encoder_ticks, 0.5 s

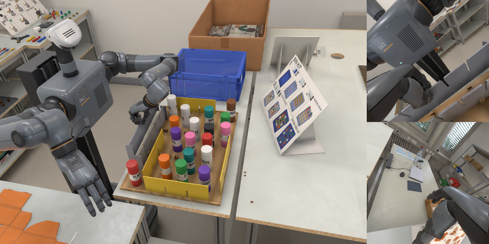R joints 77 119 -58 96 -86 78 -149, 482 -478 1228, -1 1 -100, 87 -49 -1, 96, tips 17 -13 122, 29 106 123, 6 107 125, -18 107 121. L joints 69 46 -49 120 131 -103 -78, 335 28 1047, -6 -1 -100, 99 11 -6, 0, tips 17 -39 123, 24 -54 124, 6 -53 124, -13 -40 60. Torso joints 651. Camera 957 -864 1895, -33 70 -63, 93 36 -8
2928,3399,1390,3143,1075,2934,348,96,17,-13,122,29,106,123,6,107,125,-18,107,121,2835,2567,1487,3410,3538,882,1164,0,17,-39,123,24,-54,124,6,-53,124,-13,-40,60,651

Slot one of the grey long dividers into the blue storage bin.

2929,3399,1391,3145,1074,2935,349,96,17,-13,122,29,106,124,6,107,125,-18,107,121,2872,2740,1635,3402,3710,874,1282,0,20,-63,112,23,-43,119,6,-41,118,-13,-41,57,652
